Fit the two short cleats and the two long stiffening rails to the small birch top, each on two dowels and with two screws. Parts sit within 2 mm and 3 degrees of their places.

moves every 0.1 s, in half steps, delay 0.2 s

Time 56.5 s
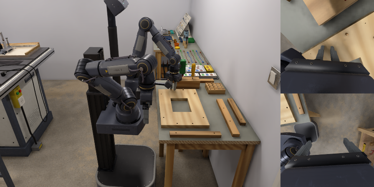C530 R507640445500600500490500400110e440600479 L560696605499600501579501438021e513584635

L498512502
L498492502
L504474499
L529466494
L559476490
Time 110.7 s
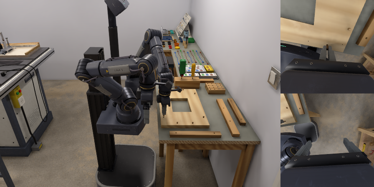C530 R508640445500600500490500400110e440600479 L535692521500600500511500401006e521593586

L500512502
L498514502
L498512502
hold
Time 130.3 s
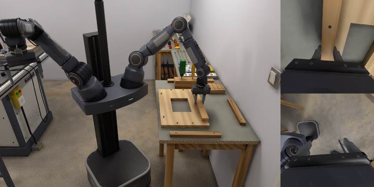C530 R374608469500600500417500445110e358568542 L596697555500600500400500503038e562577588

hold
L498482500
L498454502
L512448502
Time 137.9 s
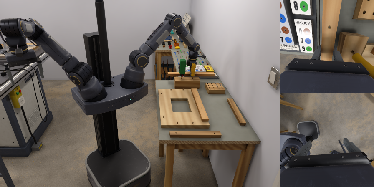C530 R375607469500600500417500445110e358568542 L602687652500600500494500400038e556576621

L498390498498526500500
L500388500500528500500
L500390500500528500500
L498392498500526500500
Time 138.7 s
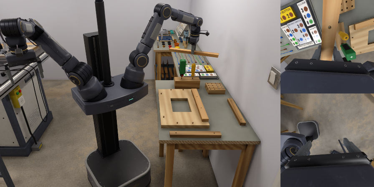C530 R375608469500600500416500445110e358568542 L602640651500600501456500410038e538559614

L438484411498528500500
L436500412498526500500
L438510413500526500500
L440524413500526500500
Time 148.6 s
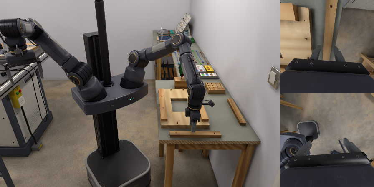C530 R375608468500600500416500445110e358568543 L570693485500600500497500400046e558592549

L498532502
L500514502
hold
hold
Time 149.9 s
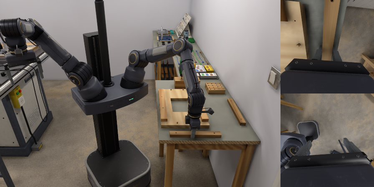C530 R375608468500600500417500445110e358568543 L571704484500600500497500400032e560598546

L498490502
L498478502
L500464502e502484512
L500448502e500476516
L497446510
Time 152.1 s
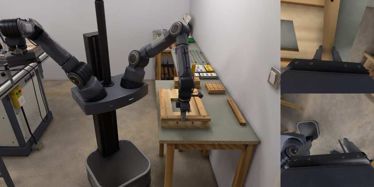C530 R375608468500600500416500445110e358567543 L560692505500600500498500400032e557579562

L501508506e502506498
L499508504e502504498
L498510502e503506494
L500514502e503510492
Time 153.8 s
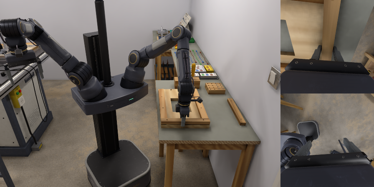C530 R375608468500600500416500445110e358567542 L560699505500600500497500400040e559583559

L510450513
L523472535
L526498541
L515518524
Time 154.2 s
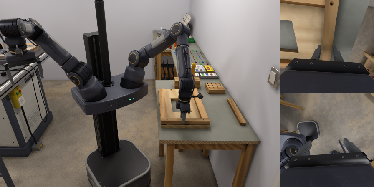C530 R375608468500600500417500445110e358567543 L561693505500600500497500400040e558579562

L505524507
L500526502
L500536502
L500540502
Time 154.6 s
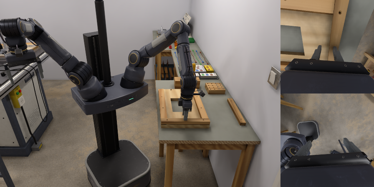C530 R375608469500600500417500445110e358567542 L564693511500600499497499400039e559578566

L501538504
L501538504
hold
hold
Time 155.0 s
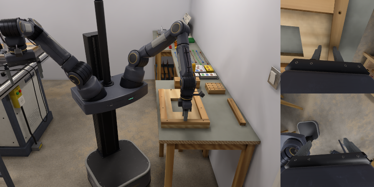C530 R374608469500600500417500445110e358567543 L564694511500600497497497400039e559579566

L501524504506500501540
L501510504506500501540
L501488504506500501540
L502468504506500499540
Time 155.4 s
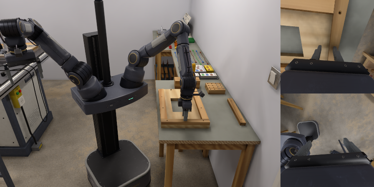C530 R374608469500600500417500445110e358567543 L564694511500600497497497400039e559579566

L522466511504508499540
L543480523502518500539e514502530
L558492529500528500500e523510535
L560496528500534500500e522512533
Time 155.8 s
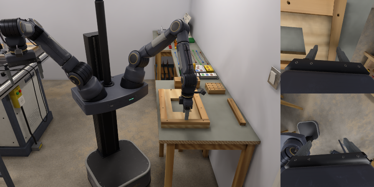C530 R375608468500600500416500445110e358567542 L566689512499600500495500400071e558577568

L560498528500534500500e522514529
L558502529500536500500e520516528
L560502530500536498500e520518528
L560500528500536498500
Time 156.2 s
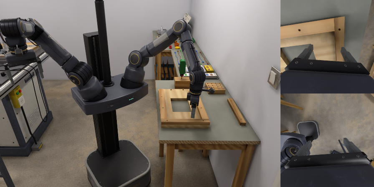C530 R375608468500600500417500445110e358567542 L579688517499600500472500404096e563580575

L560500528500536500500
L558502527500536500500
L558502527500536500500
L560500528500536500500
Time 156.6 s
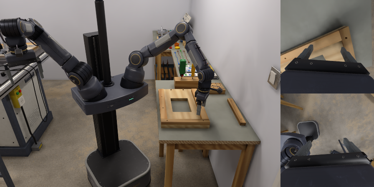C530 R375608468500600500417500445110e358567542 L592689524500600500447500415096e567584581

L560500530500538500500
L560500528500538498500
L558502529500536498500
L560500528500536500500
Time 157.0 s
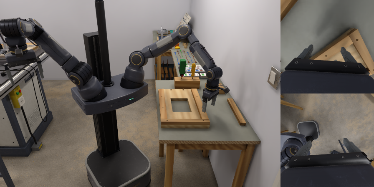C530 R375608468500600500417500445110e358567542 L605689529499600500426499433096e571589586

L558500527500536500500e518534516
L558502527500536500500
L560502528500536500500
L560500528500536498500
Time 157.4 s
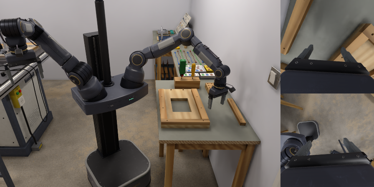C530 R375608468500600500417500445110e358567542 L618689535499600500411499455096e574595589

L560500528500536498500
L558500529500538500500
L558500529500538500500
L558500529500534498500
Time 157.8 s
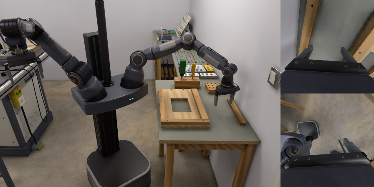C530 R375608468500600500417500445110e358567543 L632690541500600500402500481096e578603590

L549500524500524498500
L537498517500514500500
L519498510
hold
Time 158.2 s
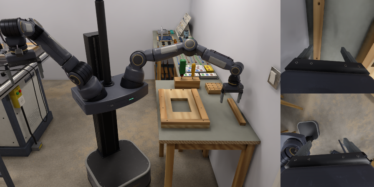C530 R375608468500600500417500445110e358567543 L644690547499600500400499504096e580612587

hold
hold
hold
hold
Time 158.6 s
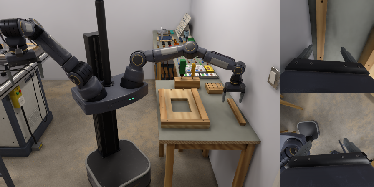C530 R375608468500600500417500445110e358567543 L647690548499600500400499507096e580614586

L498496500
hold
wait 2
L496514488
L497530478500500498500
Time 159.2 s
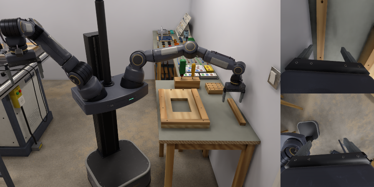C530 R375608469500600500417500445110e358567543 L646690548499600500400499507096e580614586

L498546484
L498552496
L498548502
L498534502
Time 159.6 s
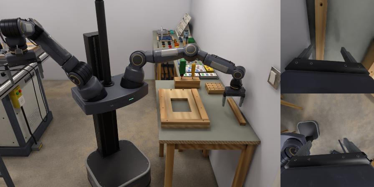C530 R375608468500600500417500445110e358567543 L646698544500600500400500507096e581618583

L500516502
L498504500
hold
hold
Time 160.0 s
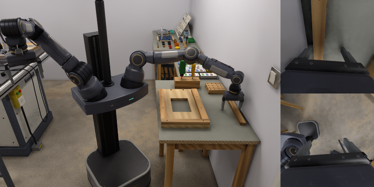C530 R375608469500600500417500445110e358567543 L646704545500600500400500507096e581623582

L498498502500500500460
L498498502500500500460
L498498502500500500460
hold
L498498500500500500460
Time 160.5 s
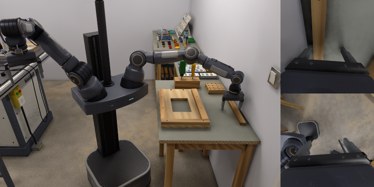C530 R375608469500600500417500445110e358567543 L646704545500600500400500507090e581622582

L498498500500500500460
L498498500500500500460
L498498500500500500460
L498500500500500500460
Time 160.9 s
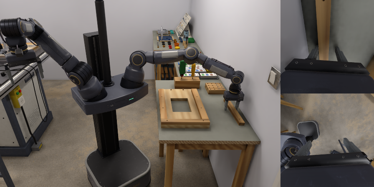C530 R375608469500600500417500445110e358567543 L646704545500600500400500507055e581622582

L498498500500500500466
hold
L498484502
L498470502
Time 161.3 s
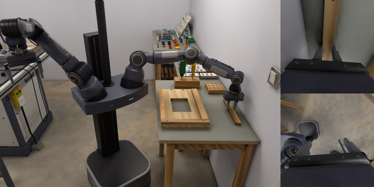C530 R375608469500600500417500445110e358567543 L646704545500600500400500507032e581623582

L498454502
L496444502e498472512
L484444514500492500500
L463454529500482500500
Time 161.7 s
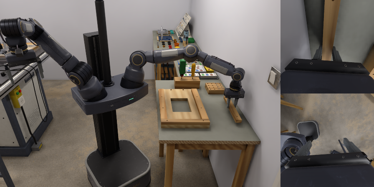C530 R375608469500600500417500445110e358567543 L646697545500600500400500507032e581619583

L449470541498472500500
L437484546498466500500
L434494549500464502500
L434496549500464502500
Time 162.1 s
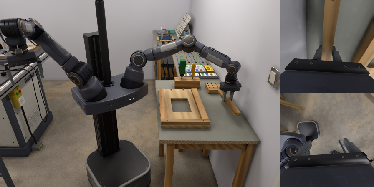C530 R375608469500600500417500445110e358567543 L638689551500600500400500491032e579606593

L436498549500464500500
L434498551500464500500e469450542
L434498551498464502500
L434498551498464502500
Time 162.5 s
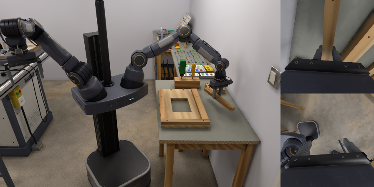C530 R375608468500600500416500445110e358567542 L624689561501600500407501464032e573593603

L436496549500464500500
L435496547500464500500
L437498546500464500500
L438498548500464502500
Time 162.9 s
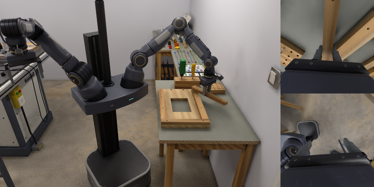C530 R375608469500600500416500445110e358567542 L612689571500600500418500443032e565582611

L436498549500464502500
L436498551500464500500
L438498548500464500500
L436498549500464500500
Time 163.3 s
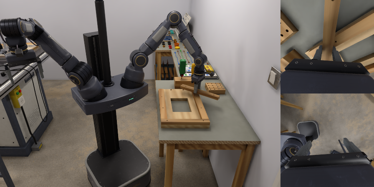C530 R375608469500600500417500445110e358567542 L598689581500600500437500422032e556573613

L436498549500464500500
L436498549500464502500e461474509
L438498548500464502500e463476509
L437498546500464500500e462476503
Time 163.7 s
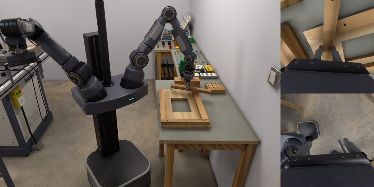C530 R375608469500600500417500445110e358567542 L584689591501600500460500408032e547565615

L437500546500464500500
L439502546500466500500
L451504539500478500500
L465506527500490502500
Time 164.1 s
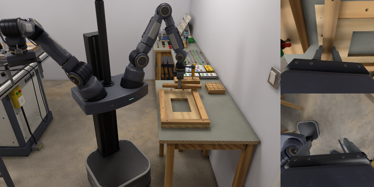C530 R375608469500600500417500445110e358567542 L569689603500600500490500400032e539560616

L483504512
L495502505
hold
hold
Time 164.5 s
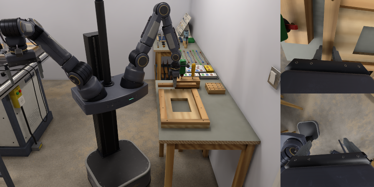C530 R375608469500600500417500445110e358567543 L562690608500600500498500400032e536558616

hold
hold
L500500500500500498500
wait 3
L504506499
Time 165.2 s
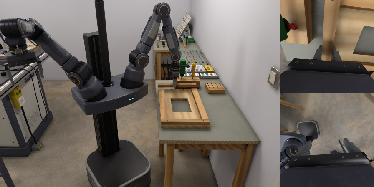C530 R375608469500600500417500445110e358567542 L562690608500600500498500400032e536559616

L508514499
L506516499
L502514500
L500510500
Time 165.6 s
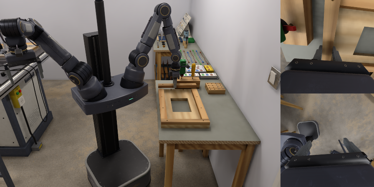C530 R375608469500600500417500445110e358567543 L563692607500600500498500400032e538560616

L500508498
L500508498
L500510498
L500514500
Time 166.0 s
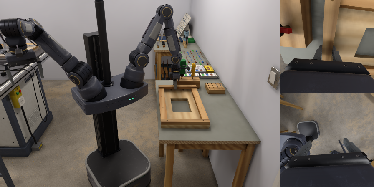C530 R375608469500600500417500445110e358567543 L564695607500600500498500400032e541562617

L500516500
L500514500
hold
hold
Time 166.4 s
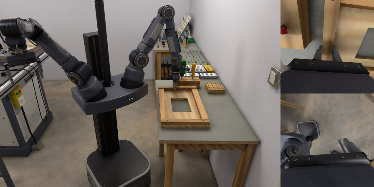C530 R375608469500600500417500445110e358567543 L563696607500600500498500400032e544563616

L500512500500500500510
L500512500500500500508
hold
hold
hold
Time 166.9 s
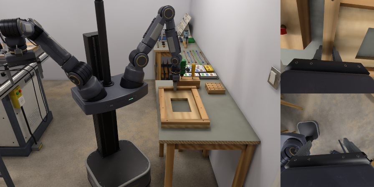C530 R374608469500600500417500445110e358567543 L563697607500600500498500400032e544563616

hold
L498482500
L500458502
L509452489
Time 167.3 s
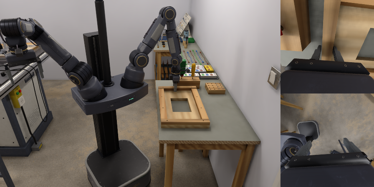C530 R375608469500600500417500445110e358567542 L564698607500600500498500400040e545564616

L524472465
L529498460
L516518480
L504524498
